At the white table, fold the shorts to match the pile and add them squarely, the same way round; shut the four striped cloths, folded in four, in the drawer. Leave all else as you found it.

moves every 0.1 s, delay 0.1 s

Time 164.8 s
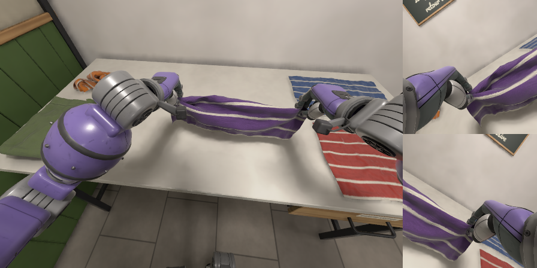C552 R569575326500593538513463592000t514548621i523556625m504557625r487552622e617560238 L483576338510593536488537408000t514452620i521439626m504439626r487447622e417582271 E500552

B472470495
B475473496
B478476497
B482480498
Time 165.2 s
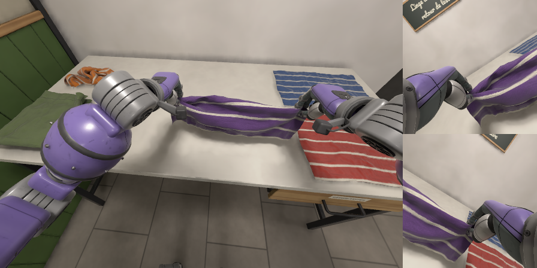C552 R568575326500593538513463592000t514548621i523556625m504557625r487552622e618561237 L483575338510593536488537408000t514452620i521439626m504439626r487447622e417582270 E500552

B486484498
B491489498
B495494499
hold
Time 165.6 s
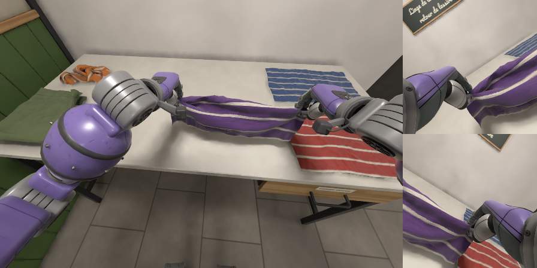C552 R568576326500593538513463592000t514548621i523556625m504557625r487552622e619561236 L483575338510593536488537408000t514452620i521439626m504439626r487447622e418582269 E500552

hold
hold
hold
hold
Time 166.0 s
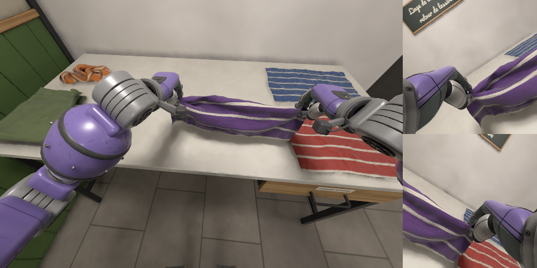C552 R568576326500593538513463592000t514548621i523556625m504557625r487552622e619561236 L483576338510593536488537408000t514452620i521439626m504439626r487447622e419582269 E500552

hold
hold
hold
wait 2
R499502505 L499502504
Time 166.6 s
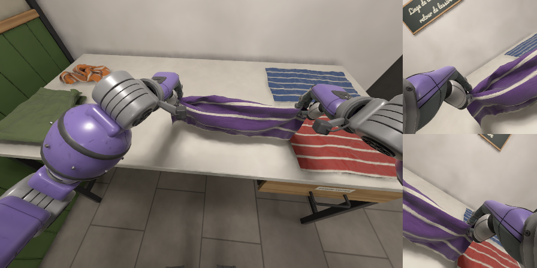C552 R568576326500593538513463592000t514548621i523556625m504557625r487552622e619561236 L483575338510593536488537408000t514452620i521439626m504439626r487447622e419582269 E500552

R498503511501499500500 L497503509501499500500
R496505517502499500500 L495505514502499500500
R495507522502499500500 L494507517502499500500
R494508524502499500500 L493508519502498499500
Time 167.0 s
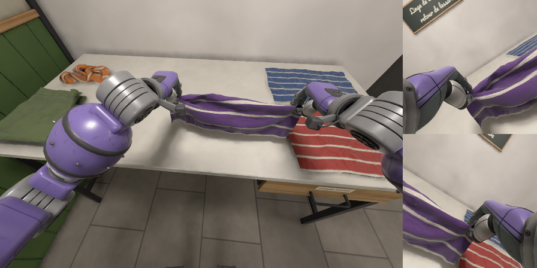C552 R567577332500592539512461591000t514548621i523556625m504557625r487552622e617564238 L481577342509592538489539409000t514452620i521439626m504439626r487447622e419582269 E500552

R494508524502498500500 L493508520502498499500
R494508524503498499500 L493508519503498500500
R495508523503499499500 L493508519503498500500
R495508522503499500500 L494508518502499499500
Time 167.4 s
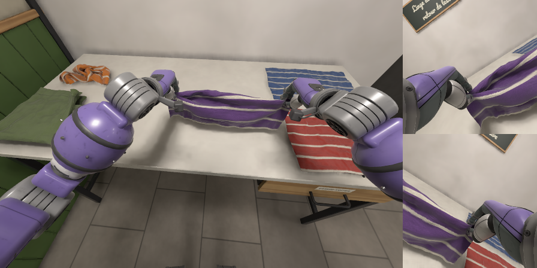C552 R565581342499591542510458590000t514548621i523556625m504557625r487552622e611570245 L478581351509591541492542410000t514452620i521439626m504439626r487447622e418583268 E500552

R495509520503499500500 L495509516503499499500
R497515509503499500500 L496515507504499500500
R499522499504500500500 L498522498504500500500
R500525493505500500500 L499525493505500500500e495511481
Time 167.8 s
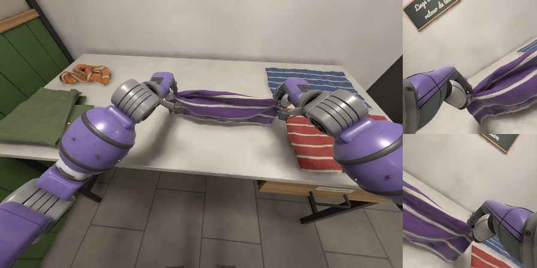C552 R563586349499589546509455589000t514548621i523556625m504557625r487552622e607575248 L476586356509589545493546411000t514452620i521439626m504439626r487447622e419584266 E500552

R500525492505500500500 L499525492505499499500e496511480
R499521488506500499500 L499522488505499499500
R499518482506500499500e499508474 L498518482506500500500
R498516479506500500500e499507471 L498516479507500500500
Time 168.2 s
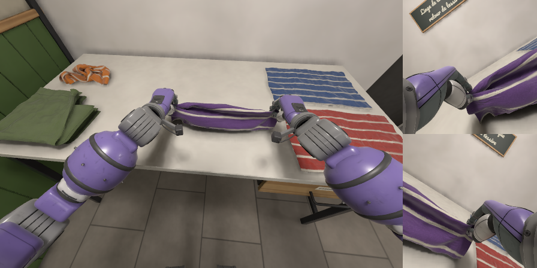C552 R563596344499585553508448585000t514548621i522556625m504557625r487552622e605580239 L476596352509585552494552415000t514452620i521439626m504439626r487447622e417589257 E500552

R498516478506501500500e495509469 L498517478507500499500
R498517478507501499500 L498517479506500499500
R499517479507500499500 L497516479506500499500
R498517478506500499500 L498516478506500499500
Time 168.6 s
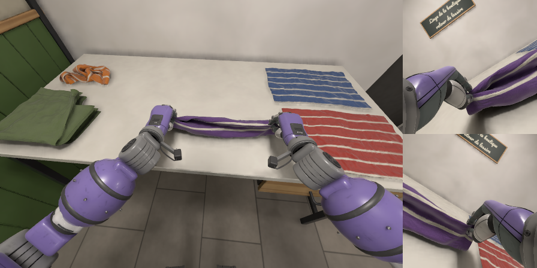C552 R562603335500579561508439579000t514548621i522556625m504557625r487552622e603584226 L475603343510580560495560420000t514452620i521439626m504439626r487447622e415594244 E500552

R498514478505500499500 L498515478506499500500
R498513478505500500500 L498513478505499500500
R498512478505501500500e482507467 L498512477505500500500
R498512477505501500500e479507466 L498512476505500499500e501502469
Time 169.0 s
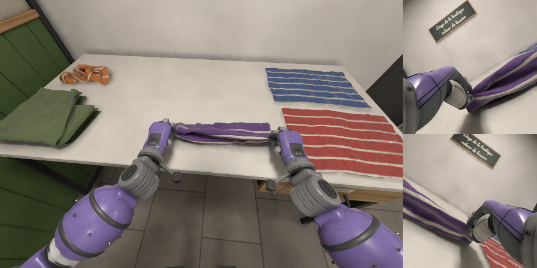C552 R561609326500574567508433574000t514548621i522556625m504557625r487552622e597588211 L474609333510574566496567426000t514452620i521439626m504439626r487447622e416597230 E500552

R498512477505500500500e476506466 L498512477505500499500e503502470
R498510481504500499500 L498509482504500500500e505501475
R499507487503500499500 L499507487
R500504494 L500504494501500500500
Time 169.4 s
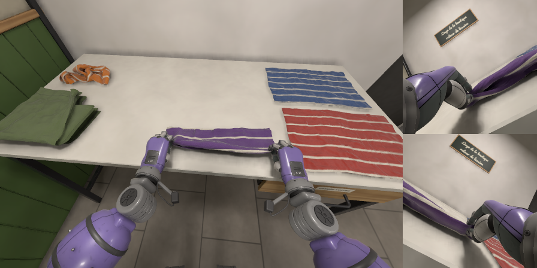C552 R560613317501570572508428569000t514548621i522556625m504557625r487552622e588591197 L473613324511570571496572430000t514452620i521439626m504439626r487447622e417597217 E500552

R500502498 L500502499
hold
hold
hold
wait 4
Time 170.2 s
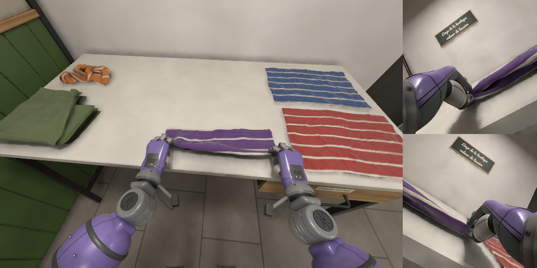C552 R560614316501569572508428569000t514548621i522556625m504557625r487552622e585591195 L473614324511569571496572431000t515452620i521439626m504439626r487447622e418598215 E500552

Rt506527484i497479490m501489495 Lt505477487i499522490m501513494
Rt504513494i498487495m500493498r500502500 Lt504480490i499520492m501512495
Rt502494502i498498500m500499500r500506500 L500499500t504483492i499518493m501511496r500499500
R500499500t501487503i498502500m500501500r500507500 Lt502494498i498512496m500508497r500497500
R500499499t502483503i498505500m500505500r500507500 L500499499t500511503i499502499m500502499r500493500
R500499499t502486502i499506500r500505500 L500499499t500516504i499499500m500500499r500492500
Rt500494501i500504501 Lt500516503
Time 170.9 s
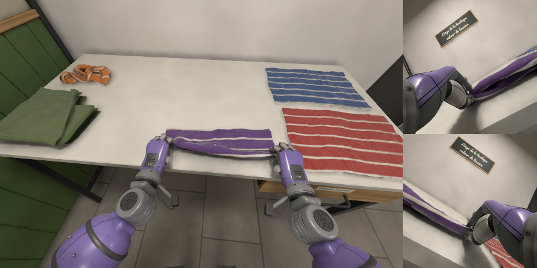C552 R560614316501569572508428569007t515537624i521558625m504559625r487559622e585591194 L473613323511569571496572431000t515455622i521440626m504440626r487443622e418597215 E500552

R500499500t499500500i501501500 Lt500509501m500498500r500498500
Rt500502500m500499500 Lt500502500
Rm500499500
Rt500498500i500503500m500502500r500503500 Lt500501500i500497500m500497500r500497500
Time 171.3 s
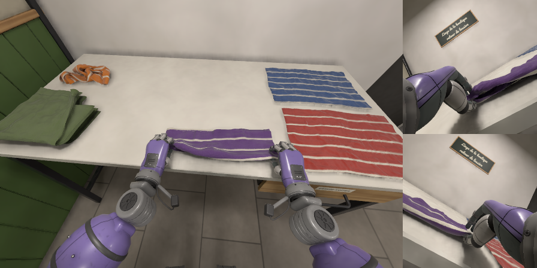C552 R560613316501569572508428569015t515531624i521562625m504562625r487562622e585591194 L473613323511569571496572431016t515469624i521439626m504439625r487438622e418597214 E500552

Rm500503500 L500499500t500502500
Rr500502500
hold
R500499499t500497500i500503500m500503500r500503500 Lt500503500i500497500m500497500r500497500
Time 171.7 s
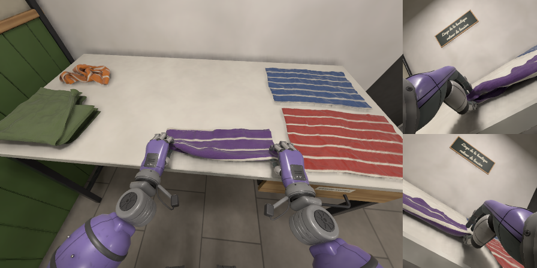C552 R560613316501569572508428569020t515529624i521564625m504564625r487565622e585591194 L473613323511569571496572431020t515471624i521436626m504436626r487435622e418597215 E500552

L500499499
R505498498498500500500t500495500i500504500m500505500r500504500 L495498498498500500500t500504500i500496500m500496500r500496500
R513496494495500501500r500503500 L486496496495500500500t500503500i500497500m500497500
R519495491492500501500t500496500i500504500m500504500r500504500 L479495496493500501500t500504500i500496500m500496500r500496500
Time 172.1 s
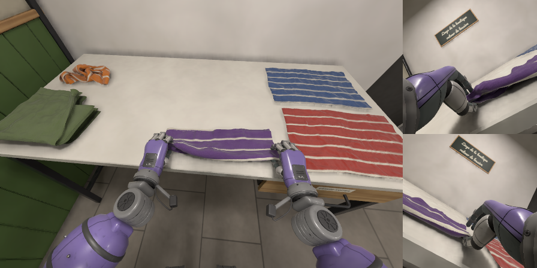C552 R562612315501571571508429570028t515525624i521568625m504569625r487569622e587590194 L472612323511571570496570429027t515474624i521432626m504432625r487431622e417597215 E500552

R521495491491500501500t500497500r500503500 L478495495492500501500t500504500i500497500m500497500
R519492496491500501500t500496500i500504500m500503500r500503500 L481492499491500501500t500504500i500496500m500497500r500496500
R515487503490500501500r500502500 L486487505490500501500m500498500
R511483509490500500500t501497500i500503500m500503500r500503500 L490483511489500501500t500503500i500497500m500497500r500497500
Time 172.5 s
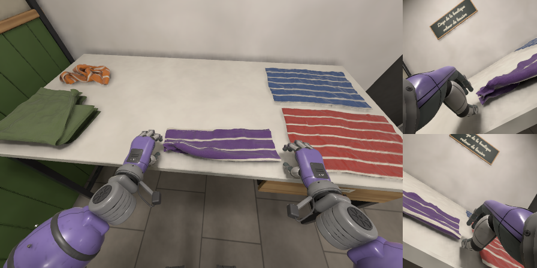C552 R570610312500579561509439579036t514521624i521573625m504572625r487573622e602578197 L463610321510579560495561421036t515479624i521428626m504428626r487427622e405590218 E500552

R509481512489499500500e538463537 L493481513488500501500
R509480513489499501500t500498500i500502500m500502500r500502500e534459538 L495481513489500501500t500503500i500498500m500497500r500498500
R508479513489500501500 L495480514489501501500
R507482511490500501500t500498500i500501500m500502500r500502500 L495481513490501501500i500498500r500498500
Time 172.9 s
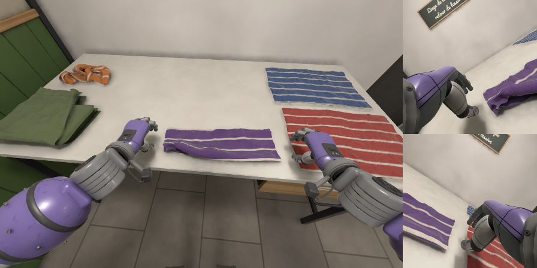C552 R574601316499588547508453588041t515519624i521575625m504575625r487575622e618562211 L460602326509588546494547412042t514482624i521425626m504425626r487424622e398583231 E500552

R505486509492500501500 L496486510492500501500
R504491506495500501500r500501500 L498491506495500500500
R502496503498500500500
hold
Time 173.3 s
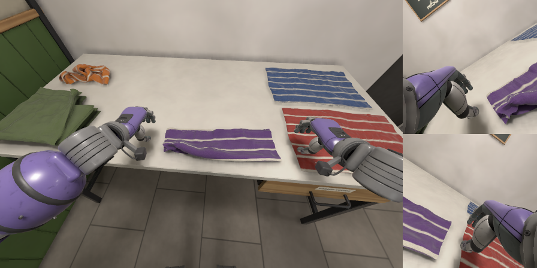C552 R576596319498593538509462592044t515517624i521576625m504577625r487577622e624550221 L458596330508593537493538408044t514482624i521423626m504424626r487423622e396579241 E500552

hold
hold
L503502503497500501500t501499500i500502500m500501500r500501500
L507504506493500501500t501497500i500504500m500503500r500504500e507500518
R500500500 L511506509488500501500t501492499i499505499m500503499
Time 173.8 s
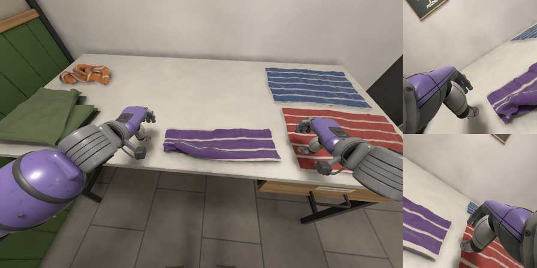C552 R576596320498593538509462592044t515517624i521576625m504577625r487577622e624549222 L459597330508593536493536407043t515482624i521424626m504424626r487423622e396579243 E500552

L514508512485500502500t500498500m500502500
L516508513484500502500t500497500i500504500m500502500r500503500
L517508513484501502500t501487497i500509498m500505499r500505500
L516508512485501502500t500497500i500503500m500504500
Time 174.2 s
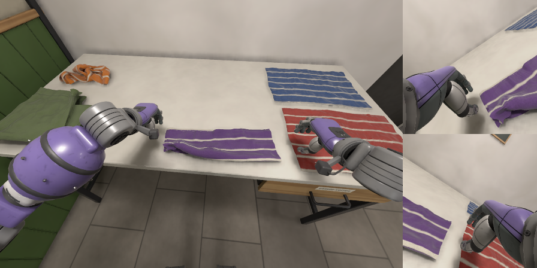C552 R576597319498593538509462592044t515517624i521576625m504577625r487577622e624549221 L464600334506599516492516402034t515478624i521429625m504427625r487427622e404580256 E500552

L516509512486500502500t500495499i500503499m500503499r500504500
L515515509490500501500t501485496i500508498m500505499
L514520506494500501500t499503501i500498501m500500501
L510519503t500498500i500501500m500502500
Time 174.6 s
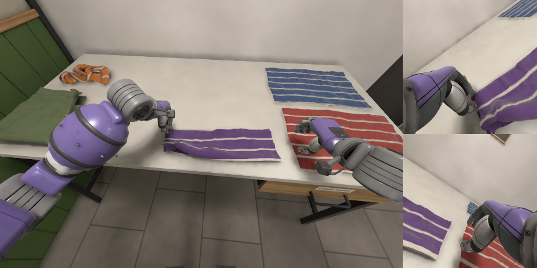C552 R576597319498593538509462592044t515517624i521576625m504577625r487577622e624549221 L471605338503600495491496400017t516467622i521437624m504433624r487433622e414580268 E500552

L507515502500500500500t499509503i500496502m500500501
L504509501
hold
hold
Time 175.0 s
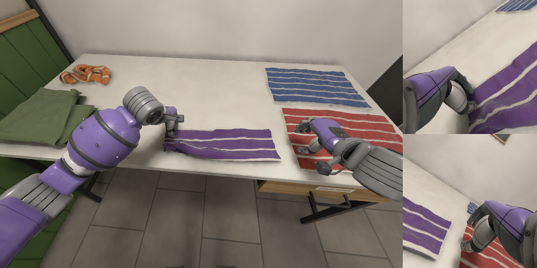C552 R576597319498593538509462592044t515517624i521576625m504577625r487577622e624549221 L475612339503600493491493401022t515471624i521434625m504433625r487433622e418582268 E500552

L500500500
hold
L500502500
L500505500
L500508500
L500509500
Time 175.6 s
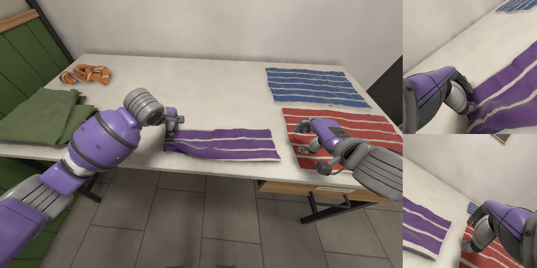C552 R576597319498593538509462592044t515517624i521576625m504577625r487577622e624550221 L475613339503600493492494401023t515472625i521434626m504433625r487433622e418583268 E500552

L500508500
L500506500
hold
hold
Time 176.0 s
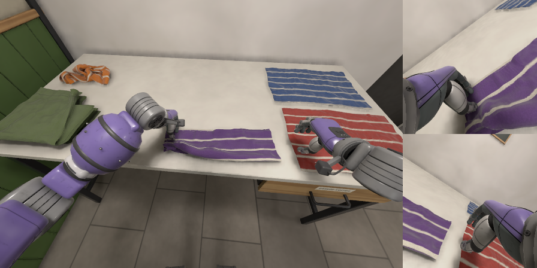C552 R576597319498593538509462592044t515517624i521576625m504577625r487577622e624550222 L475615339503600494492494401023t515472625i521435625m504434625r487433622e418583267 E500552

L500503499i500499500
Lt500502500i500497500m500497500r500499500
L500503498i500496500
L500503497500500500500t500504500i500493500m500494501r500496500
L499503496i501493500m500494501
L499503496500500500500t500505500i501492500m500492501r500495500
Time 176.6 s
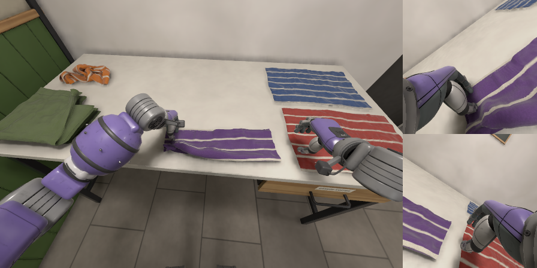C552 R576597319498593538509462592044t515517624i521576625m504577625r487577622e624550222 L475616339503600494492495401027t515474625i521432625m504432625r487431622e418584266 E500552

L500503496500500500500t500504500i501492501m500492501
L500502496500500500500t500505500i500492501m500491501r500496500
L500502496500500500500t500504500i500492501m500491501r500496500
L499503497t500505500i500492500m500491501r500495500
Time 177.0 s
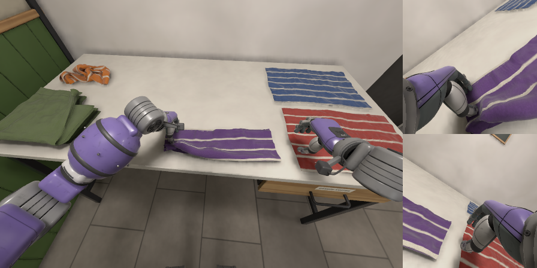C552 R576597319498592538509462592044t515517624i521576625m504577625r487577622e624550222 L475615337503600496492496400040t515480625i521425625m504425625r487426622e417584265 E500552

L499503497500500500500t500505500i500492500m500492501r500496500
L499503496t500505500i500492500m500492501r500495500
L499503496t500505500i500493500m500492501r500496500
L499503497t500506500i500493500m500491501r500495500
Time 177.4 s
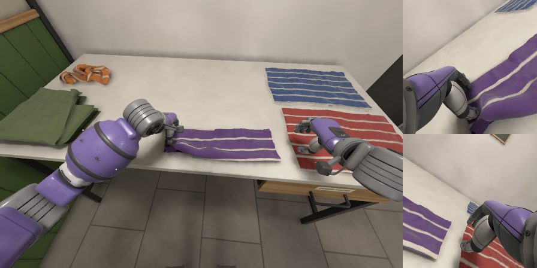C552 R576597319498592538509462592044t515517624i521576625m504577625r487577622e624550222 L474615336503600497491497400053t515485625i521417625m504418625r487420622e416584264 E500552

L499503497i499494499m500492501r500496500
L499503496500500500500t501506500i499493499m500490500r500494500
L499503496t501506500
L500503496t501509499i500498500m500490500r500495499
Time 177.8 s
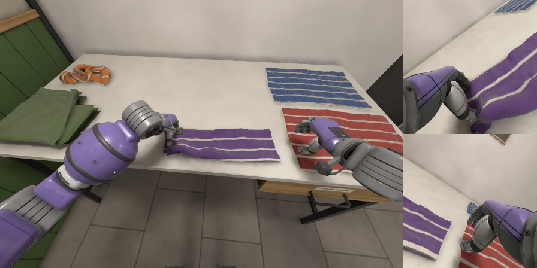C552 R576597319498593538509462592044t515517624i521576625m504577625r487577622e624550222 L474615335503600498491498400065t515490625i521409625m504412625r487414622e415585263 E500552

L500503496t500510499i501502500m500491500
L499503496t500513499i501500501m500489500r500495500
L499503496t500510500
L500503497t501510499i500497500m499490500r500495500
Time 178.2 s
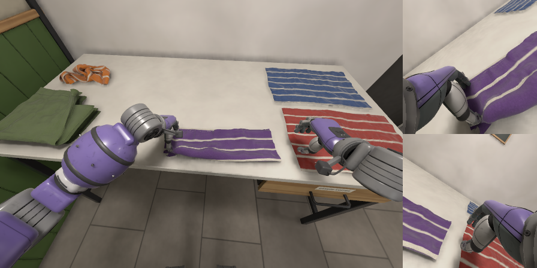C552 R576597319498592538509462592044t515517624i521576625m504577625r487577622e624550222 L474616333503600498491498400077t515498624i521408625m505406624r487409621e415585262 E500552

L500503497t500503500i500497500m499492501r500496500
L499503496t500501500i500494500m499492500r500494500e497498499
L499503496t500499501i500496501m500494501
L499503497499500500500t500502500i500496500m500494500r500495500
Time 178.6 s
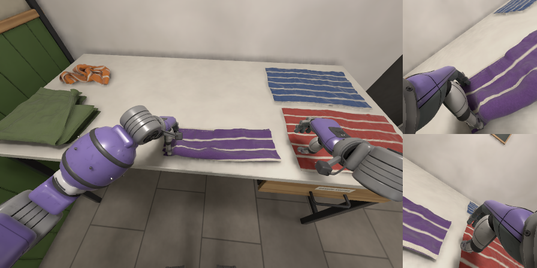C552 R576597320498592538509462592044t515517624i521576625m504577625r487577622e624550222 L474616332503600498491499400092t515506624i521402625m504396625r487402622e414585261 E500552

L499503497t500502500
L499503496t500504499i500495498m500495500r501495500
L499503496i499496499m500497501
L499503497t500504499i499496499m500498501r500496500
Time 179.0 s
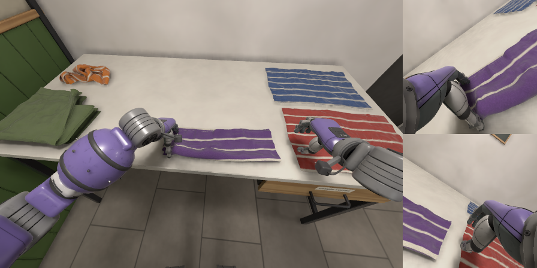C552 R576597320498592538509462592044t515517624i521576625m504577625r487577622e624550222 L474616330504600499491499400096t515509624i521397625m504391624r487397622e413585260 E500552

L499502498i500499500
L500503498t500501500m499501501
Lm499503500
Lm499505501
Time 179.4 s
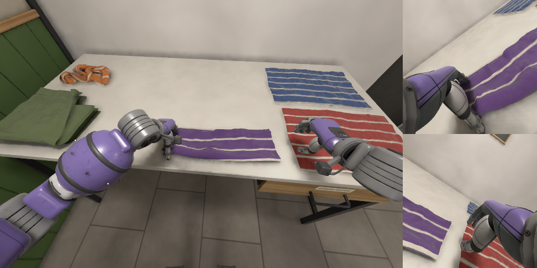C552 R576597320498592538509462592044t515517624i521576625m504577625r487577622e624550222 L474616329504600499491499400096t515513623i521394624m504387625r487393622e413585259 E500552

Lm499506501
Lm499507501
Lm500508502
L499502499m500508502
Lm500508502
L500500499m500508502
L500494499m500508501
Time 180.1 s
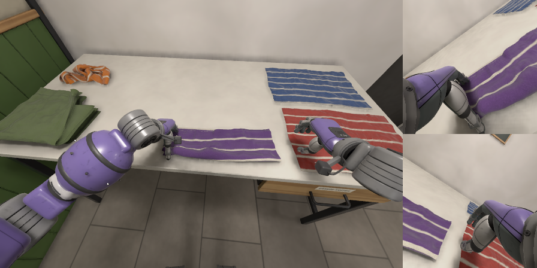C552 R576597319498593538509462592044t515517624i521576625m504577625r487577622e624550222 L474616329503600499491499400096t515512623i521394624m504392625r487393622e412585259 E500552

L500486500499500500500i500501500m500507501r500501500
L499478501m500502500
L496477502502500500500t500498501i500502501m500499500r500503500
L490480503505500499500m500498499
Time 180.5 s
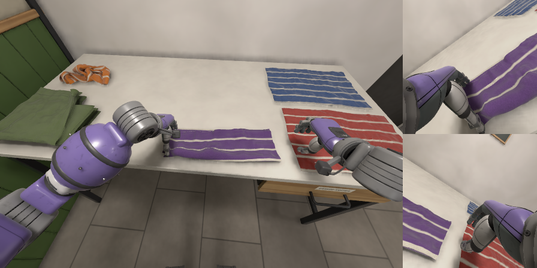C552 R576597319498593538509462592044t515517624i521576625m504577625r487577622e624550222 L473609329503600499491499400096t515512623i521395624m504399626r487394622e412584261 E500552

L486485504507500499500t500496501i500504501m500501499r500504500
L484487504508500499500t500493502i500507502m500502500
L485487504508500499500t500498500i500502500m500501500r500501500
L485487504508500499500t500496501i500502500m500501500r500503500
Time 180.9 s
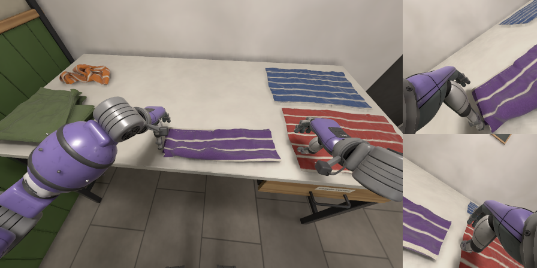C552 R576597319498593538509462592044t515517624i521576625m504577625r487577622e624550221 L468602331505599509491510401091t515506625i521401626m504399625r487398622e407581259 E500552

L485486505508499499500t500486502i500507501m500505500r500506500
L485487505508499499500t500497500i500503500m500504500r500503500e484491490
L487489504507500499500i500502499m500505500r500504500
L489491503505500499500t500504498i500500499
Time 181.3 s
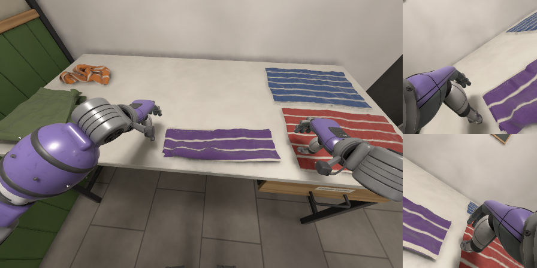C552 R576597319498593538509462592044t515517624i521576625m504577625r487577622e624550221 L461596334506597521492522403079t515499626i521405626m504403625r487402622e401578254 E500552

L493494502503500499500t500495500i500502500m500503500
Lt500501500i500501500m500501500
L500499500501500500500t500501500
Li500499500m500499500
